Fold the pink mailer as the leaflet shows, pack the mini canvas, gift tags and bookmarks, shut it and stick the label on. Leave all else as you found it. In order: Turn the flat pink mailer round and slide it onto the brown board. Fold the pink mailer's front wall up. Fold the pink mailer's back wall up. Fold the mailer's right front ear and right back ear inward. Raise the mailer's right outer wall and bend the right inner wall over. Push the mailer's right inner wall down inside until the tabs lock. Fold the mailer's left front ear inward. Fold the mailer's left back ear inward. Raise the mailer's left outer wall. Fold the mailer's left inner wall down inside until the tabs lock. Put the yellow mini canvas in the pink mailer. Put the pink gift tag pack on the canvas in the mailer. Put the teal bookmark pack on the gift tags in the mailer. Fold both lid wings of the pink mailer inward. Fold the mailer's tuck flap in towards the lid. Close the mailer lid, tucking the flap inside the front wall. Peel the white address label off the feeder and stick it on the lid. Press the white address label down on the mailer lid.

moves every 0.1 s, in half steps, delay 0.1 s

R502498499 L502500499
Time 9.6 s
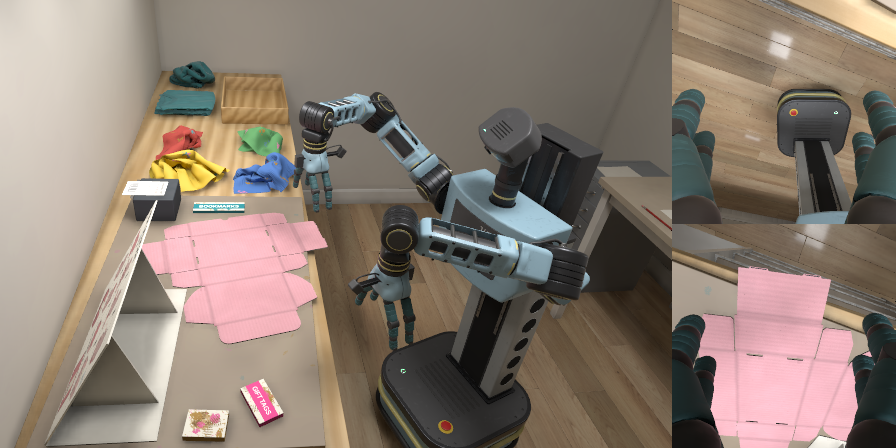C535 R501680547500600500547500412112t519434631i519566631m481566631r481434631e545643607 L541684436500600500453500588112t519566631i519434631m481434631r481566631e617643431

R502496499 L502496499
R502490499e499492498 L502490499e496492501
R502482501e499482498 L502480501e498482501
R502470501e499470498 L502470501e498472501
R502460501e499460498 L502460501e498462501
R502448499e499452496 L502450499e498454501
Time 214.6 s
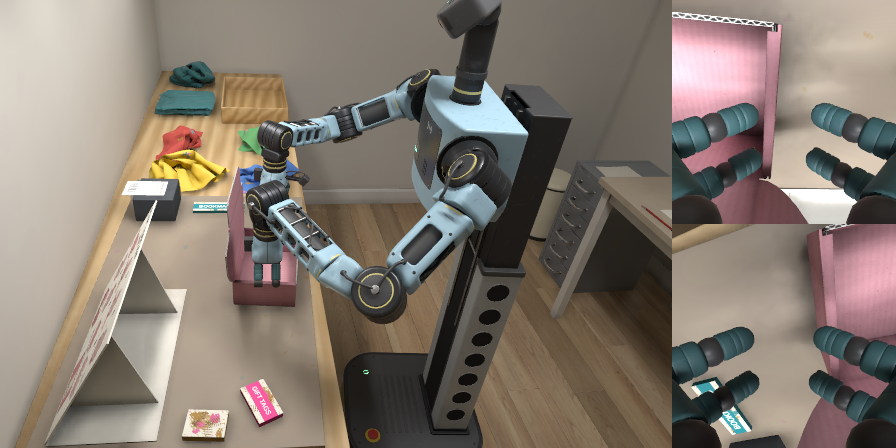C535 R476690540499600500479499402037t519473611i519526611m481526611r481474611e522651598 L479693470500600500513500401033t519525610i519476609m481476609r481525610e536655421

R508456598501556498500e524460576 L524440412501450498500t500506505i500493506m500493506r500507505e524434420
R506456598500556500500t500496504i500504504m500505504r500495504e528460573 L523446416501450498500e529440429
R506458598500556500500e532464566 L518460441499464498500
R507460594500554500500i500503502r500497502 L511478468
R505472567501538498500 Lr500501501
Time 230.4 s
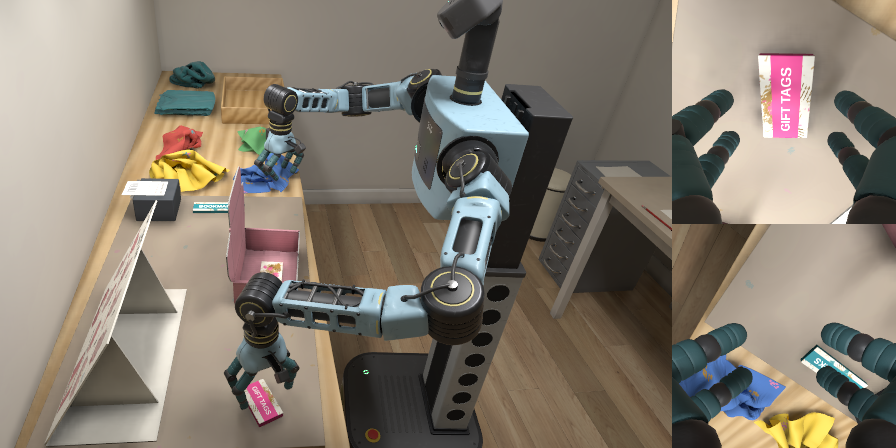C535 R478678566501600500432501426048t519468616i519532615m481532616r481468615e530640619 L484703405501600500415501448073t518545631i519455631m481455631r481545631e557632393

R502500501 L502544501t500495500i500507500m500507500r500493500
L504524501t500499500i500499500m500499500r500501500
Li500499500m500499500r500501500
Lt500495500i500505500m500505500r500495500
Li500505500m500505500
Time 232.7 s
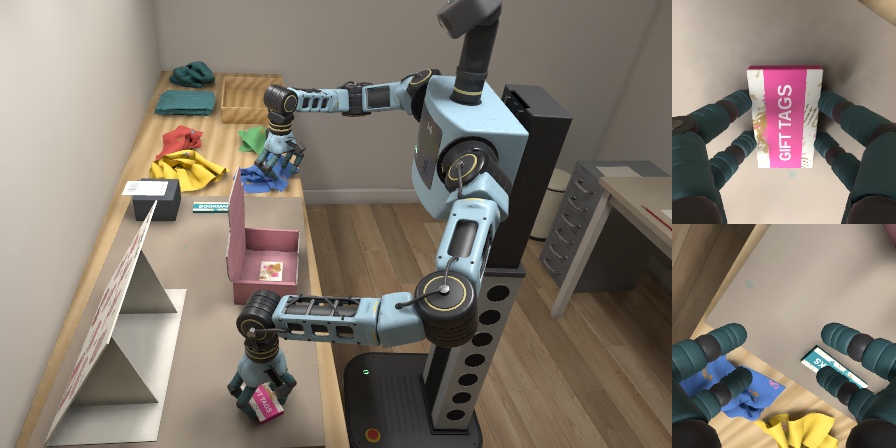C535 R478678566501600500432501426048t519468616i519532615m481532616r481468615e530640619 L484707405501600500415501447044t518531631i519470631m481471631r481531631e557632393

L502374527500504500500
L500404563500510500500
L498440599500516500500
L497472626502520499500
L496486637500522500500
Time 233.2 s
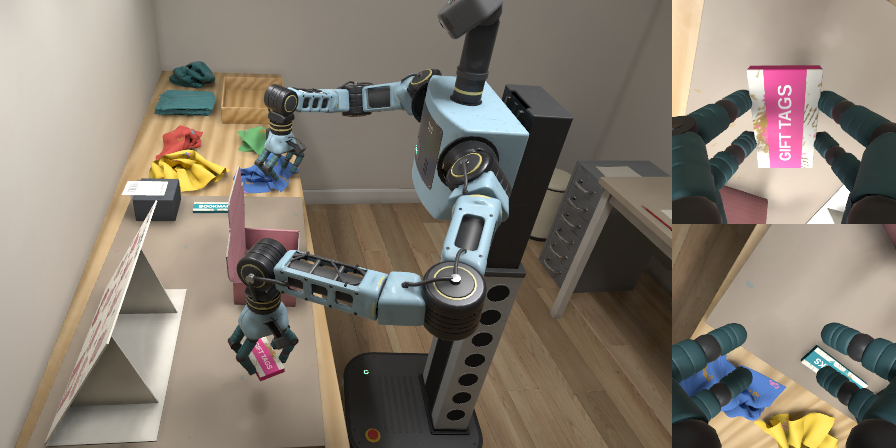C535 R478678566501600500432501426048t519468616i519532615m481532616r481468615e530640619 L483689419500600499411500454044t518531631i519470631m481471631r481531631e555629393

L497494640500522500500
L497496640500524500500
L497496640502524499500
L497496640502522499500
L497498640502522499500
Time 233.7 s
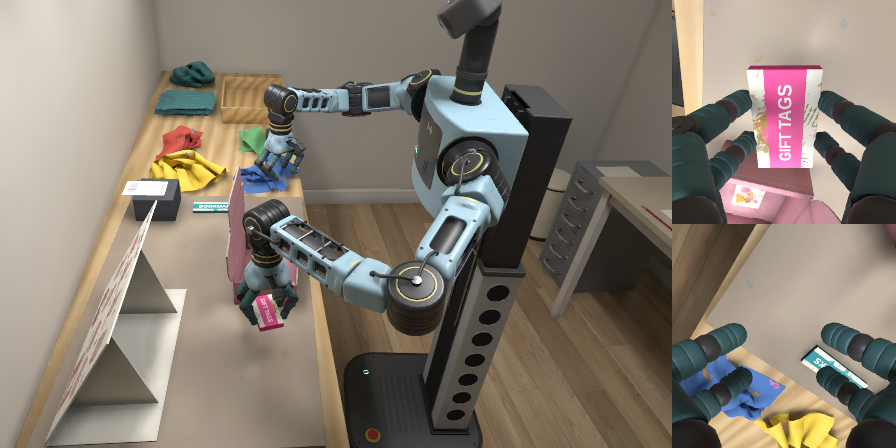C535 R478678566501600500432501426048t519468616i519532615m481532616r481468615e530640619 L482688445501600499405500467044t518531631i519470631m481471631r481531631e545635399

L497498640500522500500
L497496640500522500500
L497496640500522500500
L497496640502522501500
L497498640502524501500
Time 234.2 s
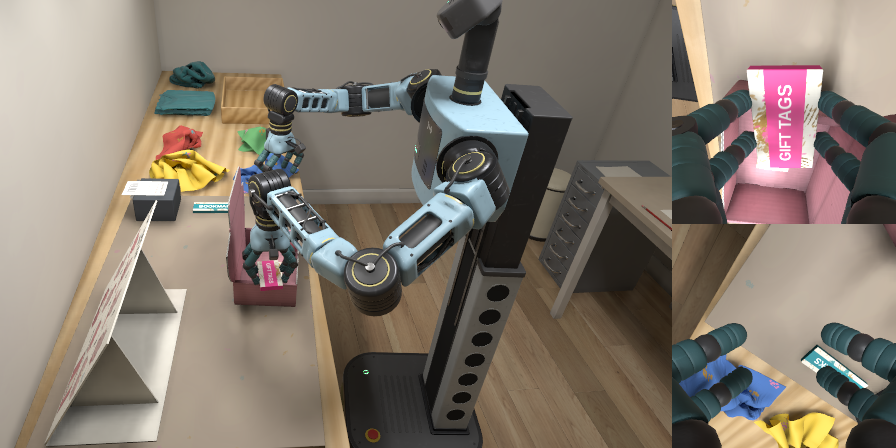C535 R478678567501600500432501426048t519468616i519532615m481532616r481468615e530640619 L481688477501600499401501484044t518531631i519470631m481471631r481531631e528642419

L497498640502524501500
L499496632501522502500
L500496594
L500496550501508502500
L501498518
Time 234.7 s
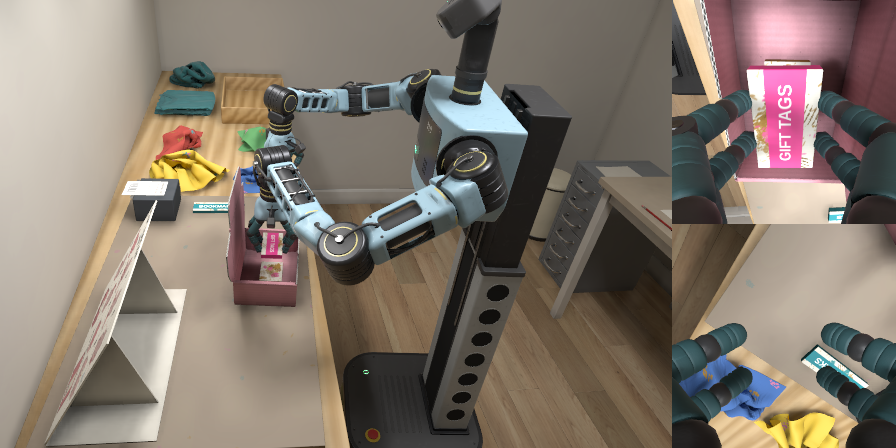C535 R478679567501600500432501426048t519468616i519532615m481532616r481468615e530640619 L480688500501600499400501497044t518531631i519470631m481471631r481531631e520643435

hold
hold
hold
hold
L503498497
L503500495
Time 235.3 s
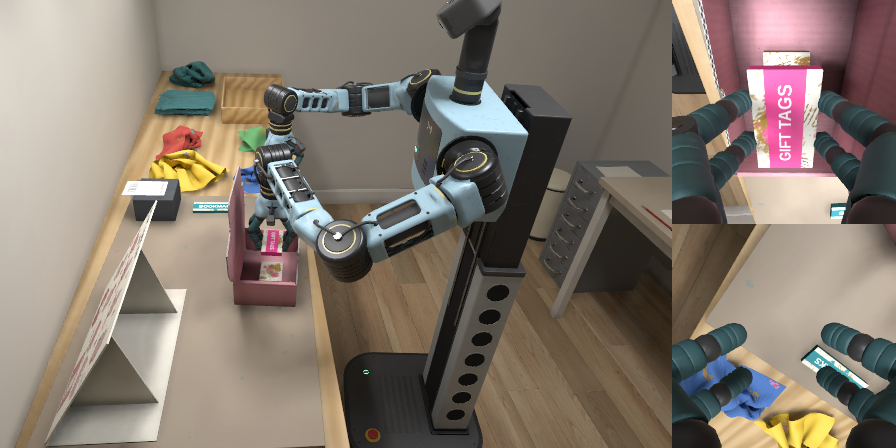C535 R478678567501600500432501426048t519468616i519532615m481532616r481468615e530640619 L479688501500600499400500498044t518531631i519470631m481471631r481531631e519643437

hold
hold
hold
L500536500
L500572500
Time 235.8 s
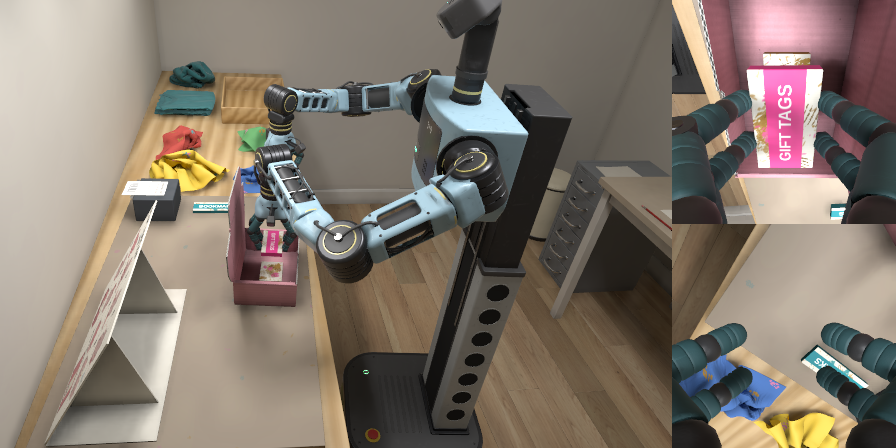C535 R478678567501600500432501426048t519468616i519532615m481532616r481468615e530640619 L479688500500600499400500498044t518531631i519470631m481471631r481531631e519643436

L500592500
L499588498
L499570498
L502554499t500492499i500513497m500512497r500488498
L502532499t500497499i500504499m500504499r500496499
